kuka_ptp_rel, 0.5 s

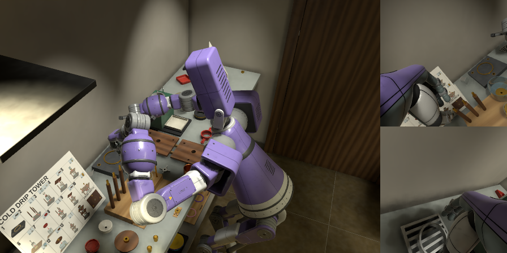R joints 104 23 -88 52 43 -79 95, 688 -252 52, 0 0 -100, 54 -84 0, 80, tips 15 -1 124, 24 94 126, 6 95 125, -10 40 67. L joints 133 72 -60 125 92 -97 44, 419 251 401, 0 0 -100, -99 15 0, 15, tips 15 -32 124, 24 -62 126, 6 -62 125, -10 -40 66. Torso joints 389. Base. Camera -175 1039 1313, 29 -72 -64, -93 -38 1

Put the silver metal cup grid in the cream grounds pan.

R: PTP_REL {A1 -1.62, A2 -1.51, A3 0.01, A4 -3.17, A5 -0.81, A6 2.25, A7 -0.10}
R: GRIP(76.9)
R: SET_thumb({thumb_x 0.0, thumb_y 4.2, thumb_z 0.0})
R: SET_index({index_x 0.0, index_y -2.2, index_z 0.0})
R: SET_middle({middle_x 0.0, middle_y -3.2, middle_z 0.0})
L: GRIP(15.3)
